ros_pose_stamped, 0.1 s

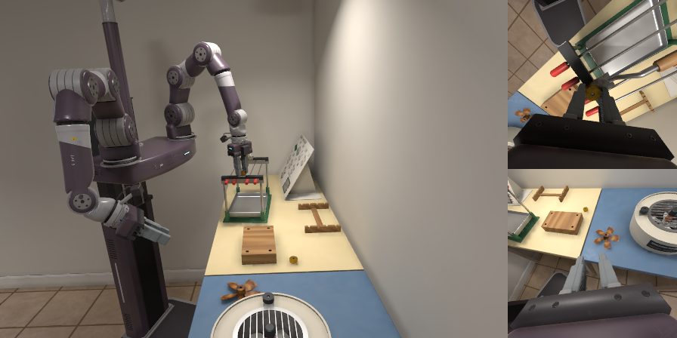R 330 -361 218, 58 50 -64, 65 -76 0, 26. L 354 157 242, 1 1 -100, 49 87 1, 27. Base. Camera 836 -962 631, -34 89 -30, 94 34 -5
right_pose: {position: {x: 0.3302, y: -0.3609, z: 0.2180}, orientation: {x: -0.851, y: -0.312, z: -0.397, w: 0.146}}
right_gripper: {position: 0.0261}
left_pose: {position: {x: 0.3536, y: 0.1574, z: 0.2418}, orientation: {x: 0.251, y: 0.968, z: 0.004, w: 0.004}}
left_gripper: {position: 0.0271}
base: {forward: 0.0000, left: 0.0000, turn_left: 0.000}

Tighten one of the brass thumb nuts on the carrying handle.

right_pose: {position: {x: 0.3298, y: -0.3600, z: 0.2185}, orientation: {x: -0.851, y: -0.312, z: -0.397, w: 0.145}}
left_pose: {position: {x: 0.3528, y: 0.1598, z: 0.2413}, orientation: {x: 0.373, y: 0.928, z: 0.007, w: 0.002}}
left_gripper: {position: 0.0000}
base: {forward: -0.0001, left: 0.0002, turn_left: 0.000}
